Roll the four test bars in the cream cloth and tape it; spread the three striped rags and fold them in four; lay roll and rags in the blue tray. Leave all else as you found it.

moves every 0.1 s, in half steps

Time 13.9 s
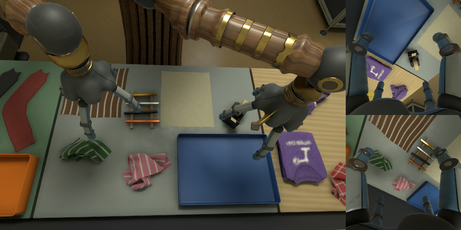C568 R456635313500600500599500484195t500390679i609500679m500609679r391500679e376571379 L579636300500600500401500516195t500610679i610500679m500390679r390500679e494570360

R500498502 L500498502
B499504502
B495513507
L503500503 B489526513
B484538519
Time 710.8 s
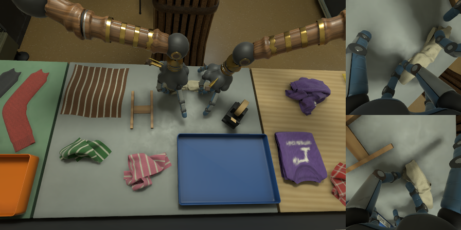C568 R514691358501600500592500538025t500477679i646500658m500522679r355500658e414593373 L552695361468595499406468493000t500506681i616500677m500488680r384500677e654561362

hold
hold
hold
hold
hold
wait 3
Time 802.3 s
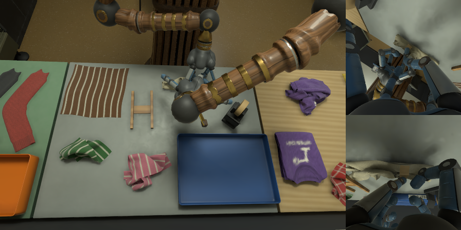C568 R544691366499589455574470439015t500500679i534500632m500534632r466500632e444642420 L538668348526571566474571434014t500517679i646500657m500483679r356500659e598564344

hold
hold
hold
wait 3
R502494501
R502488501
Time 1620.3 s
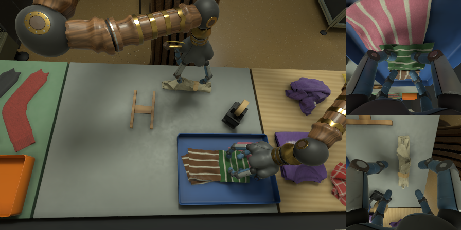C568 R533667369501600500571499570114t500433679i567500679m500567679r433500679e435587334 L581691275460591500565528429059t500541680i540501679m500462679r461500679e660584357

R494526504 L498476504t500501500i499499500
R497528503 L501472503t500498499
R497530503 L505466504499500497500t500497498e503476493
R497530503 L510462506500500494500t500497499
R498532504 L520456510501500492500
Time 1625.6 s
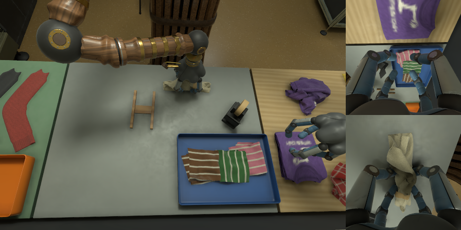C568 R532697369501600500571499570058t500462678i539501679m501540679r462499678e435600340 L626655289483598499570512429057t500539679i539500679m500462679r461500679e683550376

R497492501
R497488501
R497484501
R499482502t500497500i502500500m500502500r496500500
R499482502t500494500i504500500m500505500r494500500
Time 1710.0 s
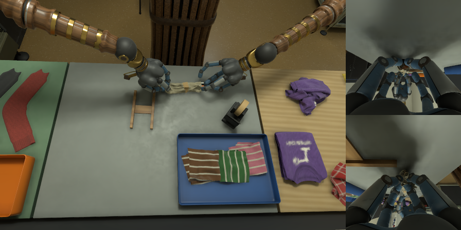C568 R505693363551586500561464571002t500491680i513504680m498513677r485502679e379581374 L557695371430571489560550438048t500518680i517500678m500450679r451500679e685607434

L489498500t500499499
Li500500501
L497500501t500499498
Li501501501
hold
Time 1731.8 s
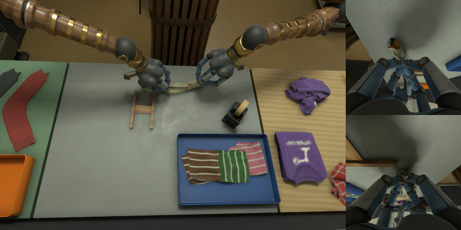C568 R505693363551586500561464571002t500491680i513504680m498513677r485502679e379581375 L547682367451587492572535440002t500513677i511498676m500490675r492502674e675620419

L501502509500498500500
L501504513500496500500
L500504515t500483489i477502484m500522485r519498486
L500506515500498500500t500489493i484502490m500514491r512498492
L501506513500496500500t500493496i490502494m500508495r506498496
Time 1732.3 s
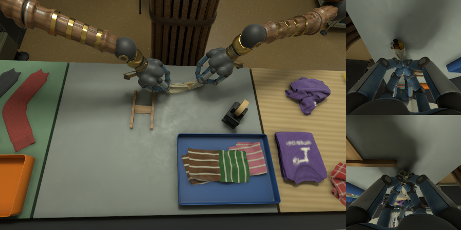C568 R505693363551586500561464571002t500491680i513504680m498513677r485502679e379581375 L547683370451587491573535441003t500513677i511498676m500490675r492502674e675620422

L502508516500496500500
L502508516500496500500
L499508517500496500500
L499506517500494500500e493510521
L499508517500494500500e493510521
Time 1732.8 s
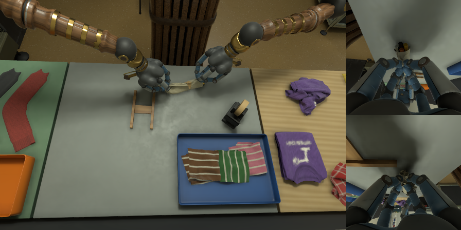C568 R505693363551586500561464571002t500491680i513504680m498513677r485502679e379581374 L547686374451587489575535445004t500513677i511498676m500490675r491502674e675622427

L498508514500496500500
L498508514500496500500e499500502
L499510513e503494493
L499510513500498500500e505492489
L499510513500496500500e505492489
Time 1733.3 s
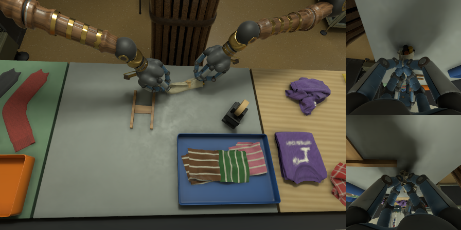C568 R505693363551586500561464571002t500491680i513504680m498513677r485502679e379581374 L546689377452587487577535447004t500513677i511498676m500490675r491502674e675621428

L498508510
L499506508500498500500
hold
hold
Lr507499496
hold
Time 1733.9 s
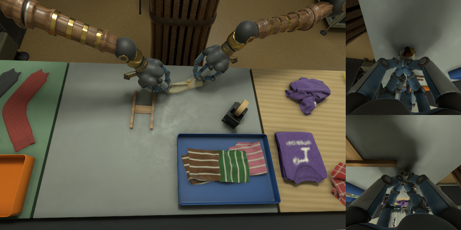C568 R505693363551586500561464571002t500491680i513504680m498513677r485502679e379582374 L546690378452586486578535449004t500513677i511498676m500490675r491501674e676621428

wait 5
Rt500524483i463496473m502473480r534498475 Lt500493496i490502494r506499496
Rt500506492i483496486m502490491r515498487 L500500504t500501499i499502498m500500499r498499500
R501498503t500475500i523496500m502523501r481499499 Lt500513501i514502502m500485503r484499504
Rt500454502i537497500m502541503r466499501 Lt500521503i522502503m500477504r476499505
Rt500460502i546498501m501542505r455500502 Lt500520502i522500503m501479503r478499504
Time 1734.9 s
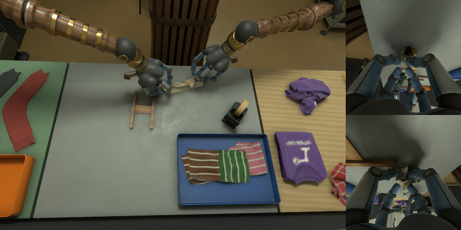C568 R505693363551586500561464571061t500458680i537500680m500538678r464500679e379582374 L546690379452586486578535449031t500525677i526500678m500474678r474500678e676621428

Rt500477499i530500500m500529502r469500501 Lt500518503i513500502
Rt500486499i514500499m500513500r485500500 Lt500514502
Rt500488500m500505500r496500500 L500502500t500512502
Rt500489500i506499501 Lt500511503m500499500
Rt500490501
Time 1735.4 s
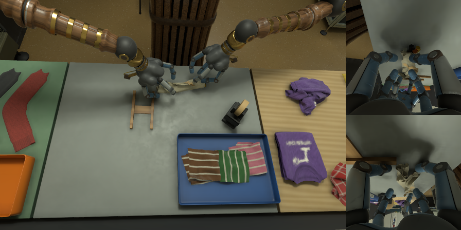C568 R505692363551586500561464571094t500444677i556500678m500558679r442500679e379581374 L546690379452586486578535448050t500535677i535500679m500465679r465500679e676621428

Rt500491501i505499501 Lt500509504
Rt500491502i506499501
Lt500509505
Rt500498501i498499500m500496499r505500499
Rt500504500i491500498m500490498r510500498
Rt500508500i485499497m500485497r515500497 Lt500509504
Ri490500498m500490498r510500498
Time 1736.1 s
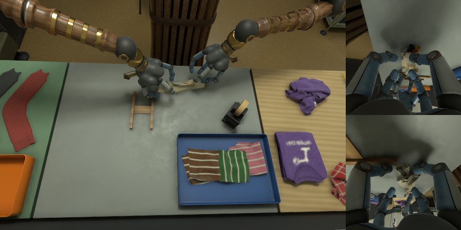C568 R505693363551586500561465571078t500449677i546500676m500546677r454500677e379582375 L546689379452587486578535448050t500535678i535500679m500465679r465500679e676621428

R503502503t500495502i509500502m500509502r491500502 L502504501t500509504
Rt500490503 L501504503
R505498504t500489502m500511502 L501502503
R504498502t500489502 L501500503
R504498502t500490502i504500501 L501498503501502503500
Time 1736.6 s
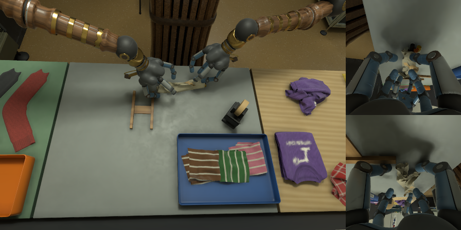C568 R505692364551586500561464571094t500444679i557500679m500557679r443500679e379582375 L546689379452586486578535448053t500537680i535500679m500465679r465500679e676621428

R502498501501498498500t500491502 L502496505500504504500t500506502
R504494502499496497500t500492501i501500500 L502492505498504504500t500504501
R504492502499496497500i499500500 L502490505498504504500
R504488502501496498500 L503488503500504506500t500499500
R506486502502496496500t500503500 L503488503500504506500t500495498
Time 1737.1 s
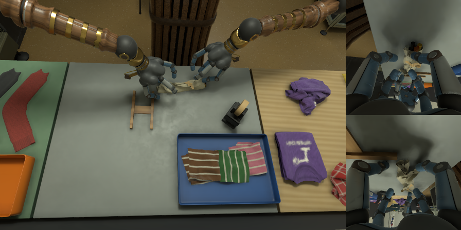C568 R506690363552585501558464573102t500435680i558500679m500557679r443500679e380579373 L546686380448584487575538445056t500541681i535500679m500465679r465500679e679617428

R507486505502494494500t500506499 L506490502498504506500t500494498
R509484504501492492500t500506499 L507494503498504504500
R512480503499492491500 L510494502500504504500
R516478504501494492500e507478483 L513496501500504506500t500499499
R517478507500494494500 L516496502e518474510
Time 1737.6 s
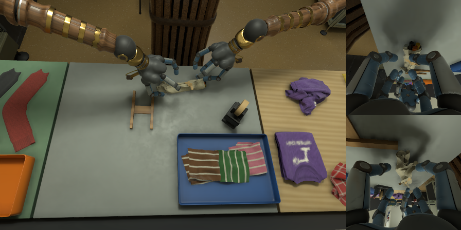C568 R510685364558582505551459576096t500442679i558500679m500557679r443500679e381573368 L549685380444582488571540442050t500535679i535500679m500465679r465500679e683611428

R518480508500492494500 L518496503498502504500e515476511
R521482507501492492500 L519496501498502506500
R522484505501494492500 L517498501500502506500
R521488507500494494500 L515498500500502504500
R521492507500492494500 L513498501498504504500
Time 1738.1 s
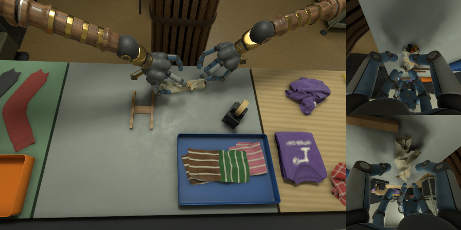C568 R515681365562578509544456578096t500442679i558500679m500557679r443500679e385569362 L553684380440580489568543441050t500535679i535500679m500465679r465500679e687604430

R521496507500492494500 L513500501498502504500
R523498507500494494500 L511504500
R524500510501492492500 L511506500498500504500
R524502510501492492500 L510506502
R526502506500492494500 L511508500498500504500
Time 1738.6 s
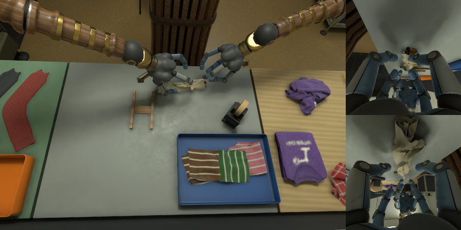C568 R523681367566574515534453581096t500442679i557500679m500558679r443500679e392567354 L556685380438577488566544439050t500535679i535500679m500465679r465500679e690599430

R527502509502492494500 L509510499
R525502508502494494500 L509508499501500503500
R521504507500494494500 L506508500501500503500
R517502507 L504506502499500502500
R510500506501496498500 L502506501499500502500
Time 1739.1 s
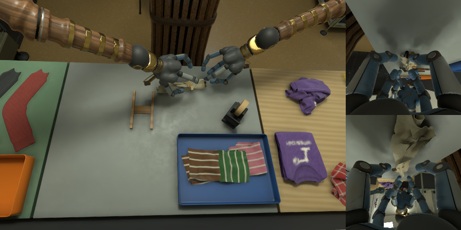C568 R529681369568570520528450582096t500442679i557500679m500558679r443500679e401565347 L559688379436576488565546439050t500535679i535500679m500465679r465500679e691596429

R504500506501498498500
hold
L499498502
hold
hold
Lt500497500i498500500
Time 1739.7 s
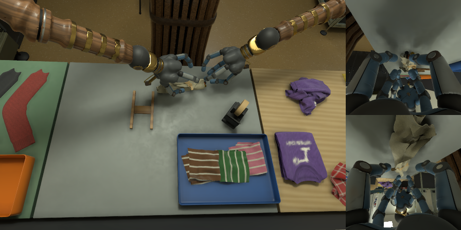C568 R529681369568570520527450582096t500442679i557500679m500558679r443500679e403564345 L559688379435576488565546440050t500535679i535500679m500465679r465500679e691596429

Lt500492502i494500501
Lt500492502
Lt500492501i494500500
Lt500489498i494500500
Li494500500
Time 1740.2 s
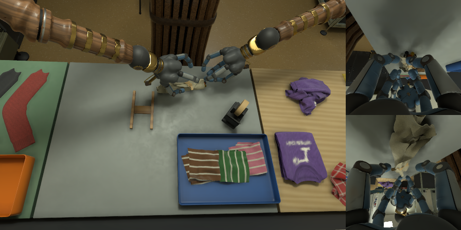C568 R529682369568570520527450582096t500442679i557500679m500558679r443500679e403564345 L559688379435576488565546440036t500521679i526500680m500465679r465500679e691596429

Lt500494499i494500500
Li493500499
Li493500499
hold
hold
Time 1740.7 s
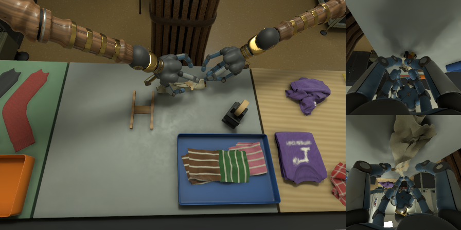C568 R529682369568570520527450582096t500442679i557500679m500558679r443500679e403564345 L559688379435575488565546440032t500517679i518500679m500465679r465500679e691596429

R504502502 Li499500500
R507506503
R509508504
R509510504
R507512503
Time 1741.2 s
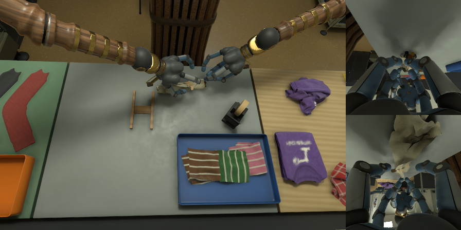C568 R531684369568570520527450582096t500442679i557500679m500558679r443500679e403568345 L559688379435576488565546440032t500517679i517500679m500465679r465500679e691596429

R506512502
R504514502
R502516501
R499516502
R499516502
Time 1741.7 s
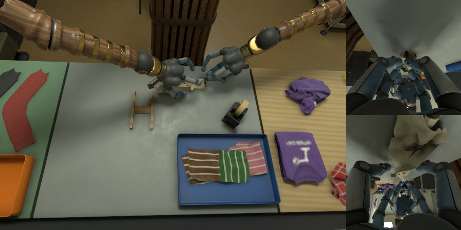C568 R532688369569570520527450582096t500442679i557500679m500558679r443500679e405571345 L559688379435576488565546440032t500517679i517500679m500465679r465500679e691596429

R499516502
R499512502
hold
hold
hold
R497502503t500505500i494500500m500494500r506500500
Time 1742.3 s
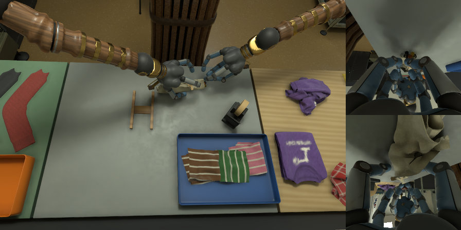C568 R532690369568570520527450582095t500442679i557500679m500558679r443500679e405573345 L559688379435575488565546440032t500517679i517500679m500465679r465500679e691596429

R496504500t500511500i488500500m500489500r511500500
R496504500t500501500i497500499m500497499r503500499
R497502501t500505499i492500498m500492498r508500498
R497502503t500508498i488500497m500487497r513500497
R495504502t500504501i496500501m500497501r503500501
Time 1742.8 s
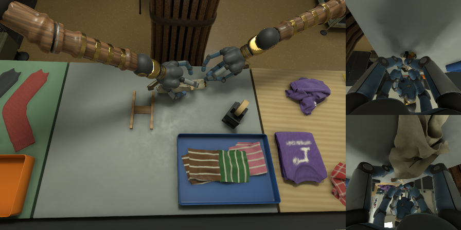C568 R532691369568570520527450582078t500450678i548500678m500548678r452500678e406573345 L559688379435575488565546440032t500517679i517500679m500465679r465500679e691596429

Rt500499501i503500501m500503501r497500501
R497502501t500501500i499500500m500499500r501500500
R496502500t500506499i491500498m500491498r509500498
Rt500508498i487500497m500487497r513500497
hold
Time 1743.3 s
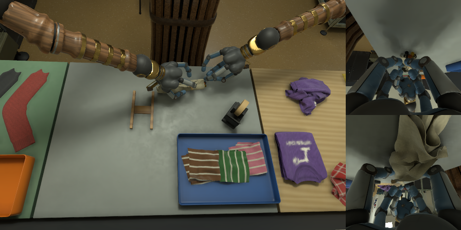C568 R531692369568570520527450582063t500458678i540500677m500540677r460500677e407572344 L559688379435576488565546440032t500517679i517500679m500465679r465500679e691596429

Ri496500499m500496499r504500499
R498500504t500501500i501500501m500501501r499500501
Rt500500501i503499502m500503502r497500502
Rt500499501i503499502m500504502r496500502
Rt500499501
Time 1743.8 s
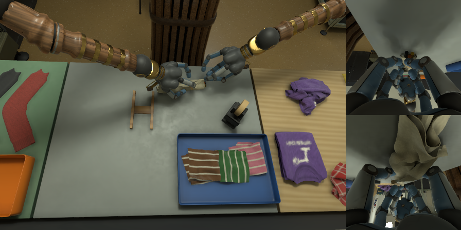C568 R531692369568570520527450582056t500460678i536501677m500536677r464500677e406573344 L559688379435575488565546440032t500517679i517500679m500465679r465500679e691596429

Ri502499501m500502501
hold
Rm500501501r499500501
hold
Ri501499500m500501500
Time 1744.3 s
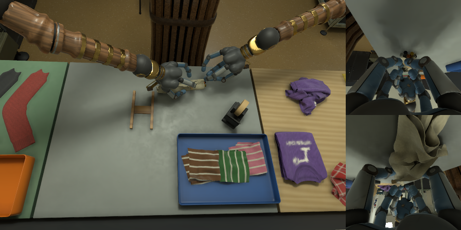C568 R531692369568570520527450582060t500459678i538501678m500539678r462500678e406572344 L559688379435576488565546440032t500517679i517500679m500465679r465500679e691596428

hold
hold
hold
Rr499500500
hold
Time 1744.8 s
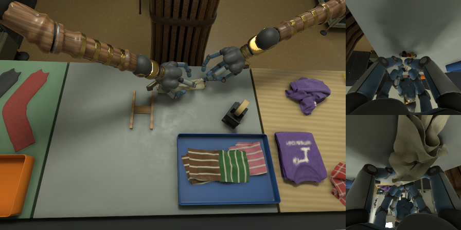C568 R531692369568570520527450582060t500459678i539502678m500539678r461500679e406572344 L559688379435575488565546440032t500517679i517500679m500465679r465500679e691596429

hold
hold
hold
hold
hold
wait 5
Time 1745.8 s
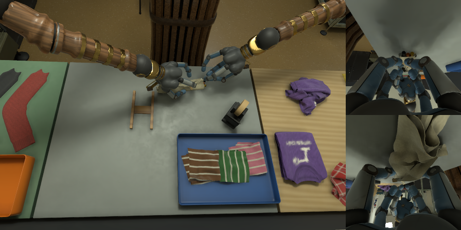C568 R531692369568570520527450582060t500459678i539502678m500539678r460500679e406572344 L559688379435576488565546440032t500517679i517500679m500465679r465500679e691596428

hold
hold
hold
hold
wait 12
L503502499
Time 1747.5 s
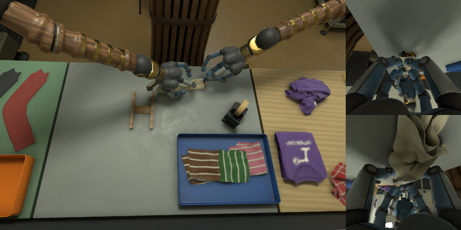C568 R531692369568570520527450582060t500459678i539502678m500539678r460500679e406572344 L559688379435575488565546440032t500517679i517500679m500465679r465500679e691596428

L509506495
L511508494e502494494
L512510492e501494492
L509510493
L506510496
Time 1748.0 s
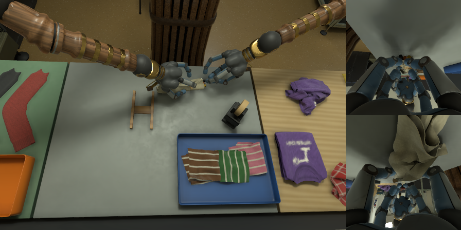C568 R531692369568570520527450582060t500459678i539502678m500539678r460500679e406572344 L562690377435575488565546440032t500517679i517500679m500465679r465500679e692594427

L501512498
L498514499
L496514500e493516501
L495514502e492522510
L495512502e493522512
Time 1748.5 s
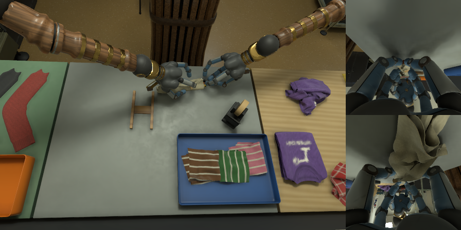C568 R531692369568570520527450582060t500459678i539502678m500539678r460500679e406573344 L561694376435575488565546440032t500517679i517500679m500465679r465500679e691597427

L496508500e492518510
L492504499
L487502499
L486500498
L486498496
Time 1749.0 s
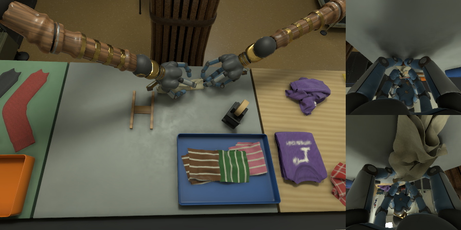C568 R531692369568570520527450582060t500459678i539502678m500539678r460500679e406572344 L559696376435575488565546440032t500517679i517500679m500465679r465500679e689601429

L486498498t500501500
L484498498i500500499
L484500498
L484500498i499499498
L486498498
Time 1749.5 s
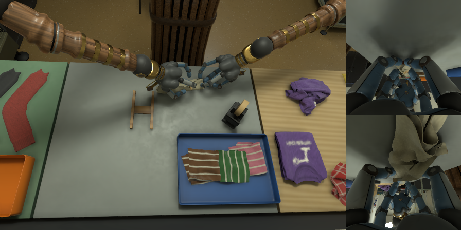C568 R531692369568570520527450582060t500459678i539502678m500539678r460500679e406572344 L556696374436576488565546440033t500517679i518500678m500465679r465500679e687604428

L486498498t500500501i498498499
Lt500499501i498498501
Li496498500
Lt500499500i496499500
Li497500500
